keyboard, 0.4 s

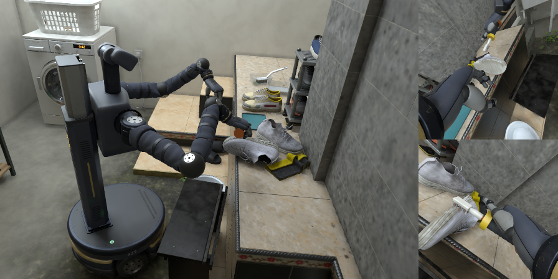R 191 732 1198, 20 98 -1, 98 -20 7, 0, tips 65 96 79, 22 52 89, 5 48 84, -12 45 78, -29 47 70. L 58 708 1491, 0 98 -20, -69 14 71, 34, tips 15 -22 124, 24 -71 126, 7 -71 125, -10 -40 66, -21 -39 60. Base. Camera 1564, 3 53 85, 100 -6 0

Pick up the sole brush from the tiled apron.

L> x1 B -15 0 2.9
